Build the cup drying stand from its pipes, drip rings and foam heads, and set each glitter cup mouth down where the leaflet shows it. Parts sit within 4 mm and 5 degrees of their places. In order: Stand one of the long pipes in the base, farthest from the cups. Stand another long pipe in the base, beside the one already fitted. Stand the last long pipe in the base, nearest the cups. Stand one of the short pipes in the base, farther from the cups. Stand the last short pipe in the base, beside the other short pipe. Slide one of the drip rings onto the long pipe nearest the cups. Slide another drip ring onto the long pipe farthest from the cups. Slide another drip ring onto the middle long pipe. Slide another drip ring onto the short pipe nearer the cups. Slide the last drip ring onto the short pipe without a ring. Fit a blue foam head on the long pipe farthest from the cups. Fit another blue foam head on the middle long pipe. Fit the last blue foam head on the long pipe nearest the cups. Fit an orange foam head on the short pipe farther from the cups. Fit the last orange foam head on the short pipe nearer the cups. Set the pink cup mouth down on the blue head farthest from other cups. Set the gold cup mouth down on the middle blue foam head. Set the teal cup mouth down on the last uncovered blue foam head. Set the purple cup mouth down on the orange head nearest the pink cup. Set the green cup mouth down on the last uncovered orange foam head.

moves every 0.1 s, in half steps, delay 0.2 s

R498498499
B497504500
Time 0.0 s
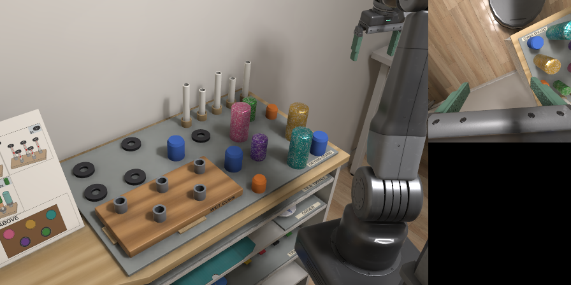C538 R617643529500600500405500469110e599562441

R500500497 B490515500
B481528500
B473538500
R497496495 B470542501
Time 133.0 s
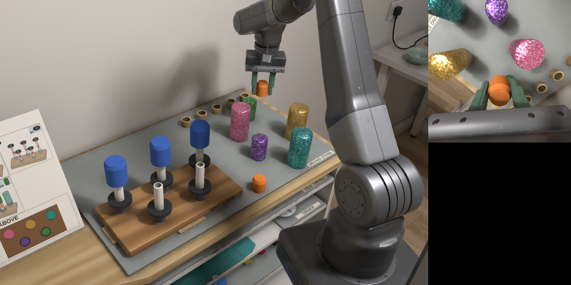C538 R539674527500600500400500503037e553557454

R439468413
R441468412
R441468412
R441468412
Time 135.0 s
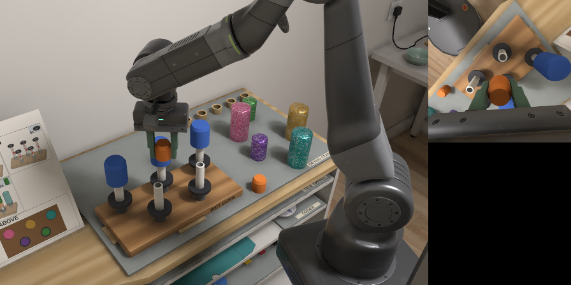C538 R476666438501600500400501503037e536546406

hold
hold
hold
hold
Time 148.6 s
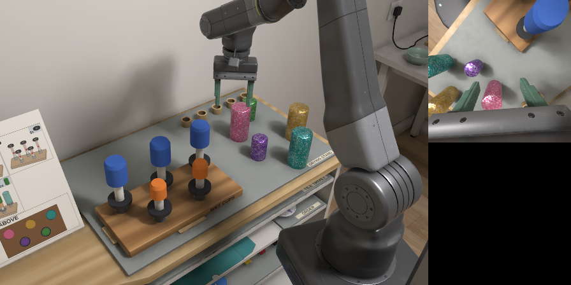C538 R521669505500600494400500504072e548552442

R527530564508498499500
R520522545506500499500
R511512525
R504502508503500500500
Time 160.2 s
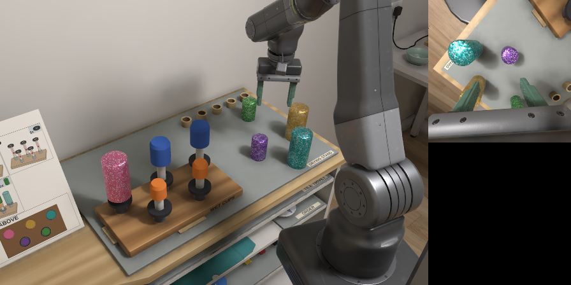C538 R553670509500600500400500503073e562548443

R574522551
R558518540
R538510523
R518502510
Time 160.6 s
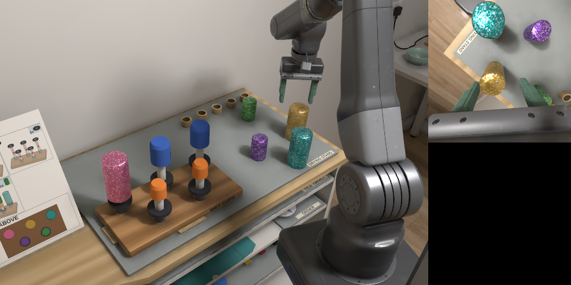C538 R569675520500600500400500503073e568553453

hold
hold
R498500499
hold
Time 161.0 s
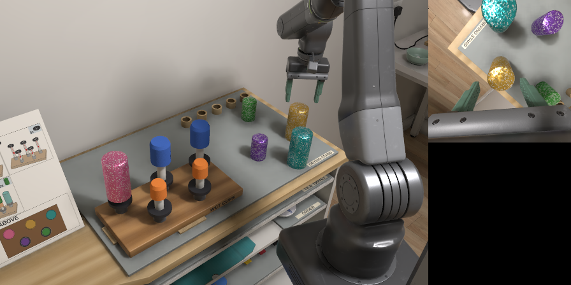C538 R571676522500600500400500503073e569553454

hold
R497500497
R495500496
hold
R500498497
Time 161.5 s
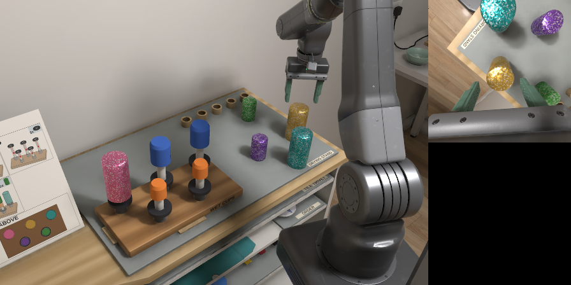C538 R570676522500600500400500503073e568554455

hold
R501502498
R501516498
R502534501
R500552500
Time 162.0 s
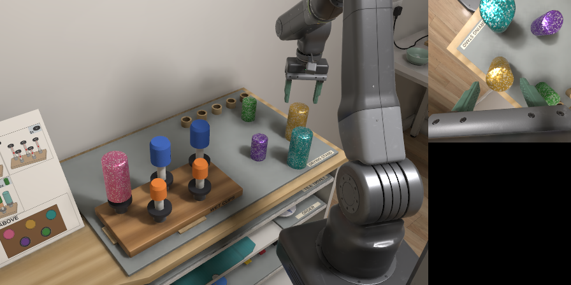C538 R571678522500600500400500503073e568554455

R501562498
R500554497
R500536497
R500516497
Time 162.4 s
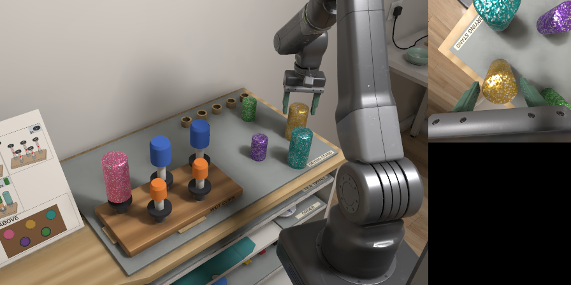C538 R571690522500600500400500503073e567560463

hold
hold
R500498500500500500482
hold
hold
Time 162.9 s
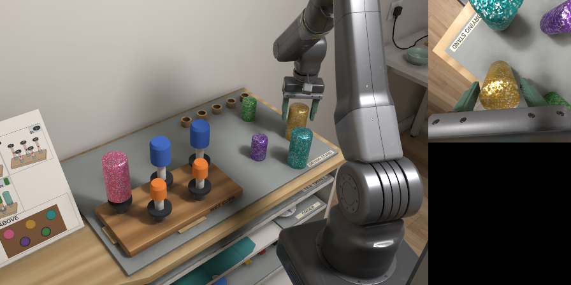C538 R571692522500600500400500503073e566561464

hold
R500496497
R500478497
R498456496
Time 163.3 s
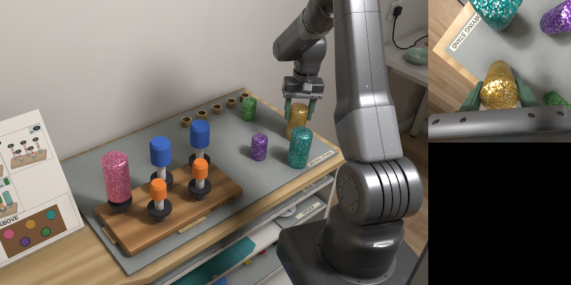C538 R571692522500600500400500503056e566561464

R490434490
R476424482
R453428466
R433438452
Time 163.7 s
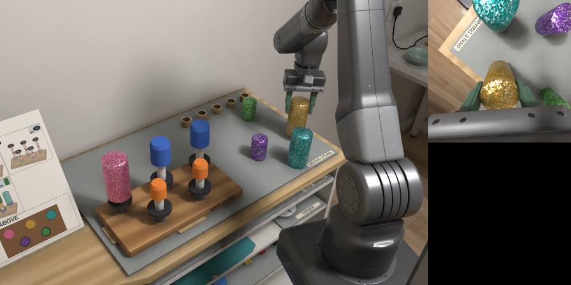C538 R569682521500600500400500503056e567554455

R424444445
R421446442
R421448442
R419448444
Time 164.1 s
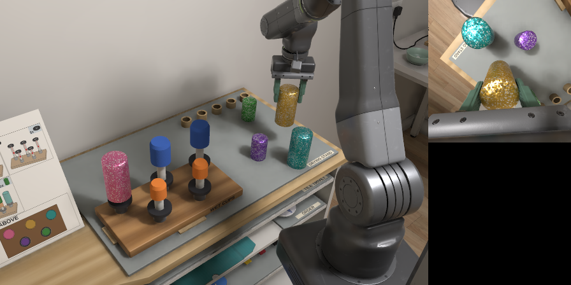C538 R555668511501600500400501503056e563547441

R419448444
R421448442
R421446442
R419446444
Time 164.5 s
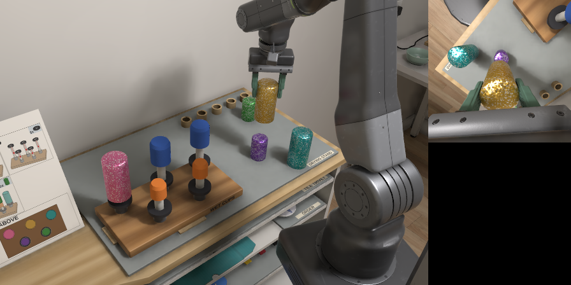C538 R537658499501600500400501503056e560542428

R419448444
R418450442
R416460441
R413472439
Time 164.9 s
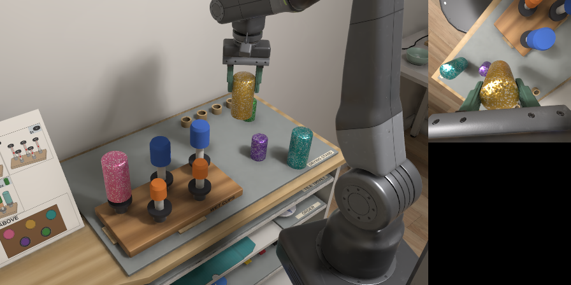C538 R520647487501600500400501503056e560540418

R412484437
R409494438
R409500438
R409500438
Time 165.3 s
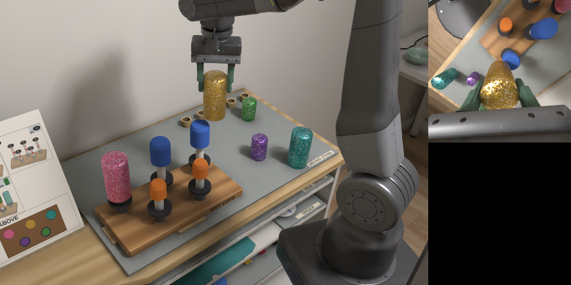C538 R501641474501600500400501503056e555540413

R415500440
R421500445
R438500456
R456500469
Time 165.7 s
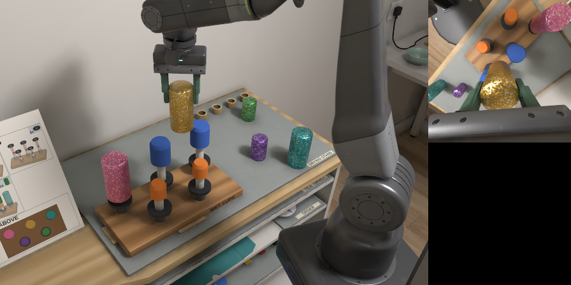C538 R482641461501600500400501503056e547542411

R478500482
hold
hold
hold
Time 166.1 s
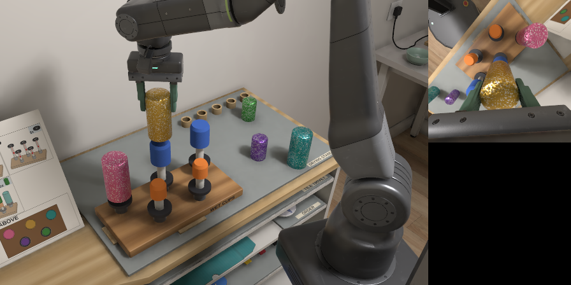C538 R474642455501600500400501503056e544543410

hold
hold
R504498501
hold
hold
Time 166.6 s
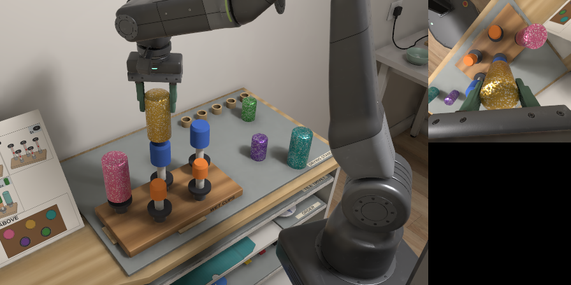C538 R474642455501600500400501503056e544543410

hold
R503512500
R502524501
R502528501
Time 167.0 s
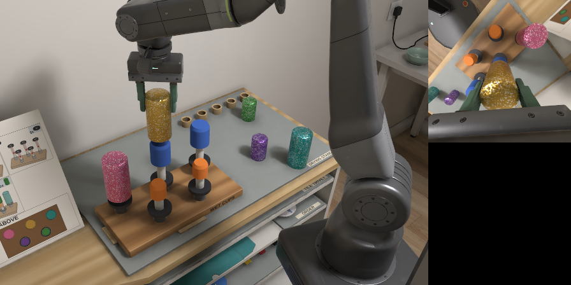C538 R474643455500600500400500503056e544543410

R503526500
R504532498
R503544500502500501500
R503562500
